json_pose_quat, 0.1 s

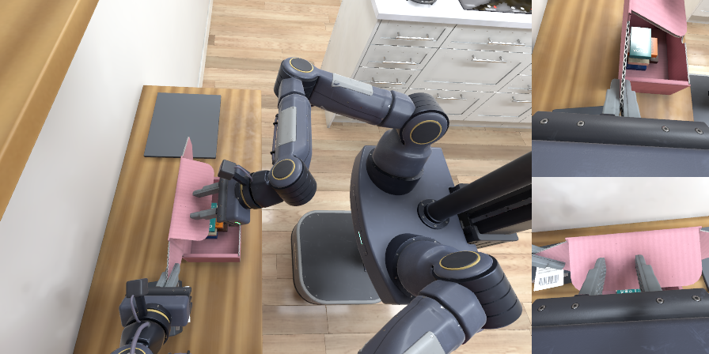R 608 33 1078, 82 0 -57, 0 -100 0, 40. L 659 160 1015, 0 -71 -71, -100 0 -1, 2. Base. Camera 502 222 1614, -7 -43 -90, -100 1 7
{"right": {"position": [0.608, 0.033, 1.078], "rotation": [0.000, -0.885, 0.000, -0.466], "gripper": 0.040}, "left": {"position": [0.659, 0.160, 1.015], "rotation": [0.270, 0.651, -0.655, 0.273], "gripper": 0.002}, "base": [0.000, 0.000, 0.000]}

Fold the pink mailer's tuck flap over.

{"right": {"position": [0.620, 0.032, 1.053], "rotation": [0.001, -0.887, 0.000, -0.462]}, "left": {"rotation": [0.272, 0.652, -0.654, 0.271], "gripper": 0.000}}
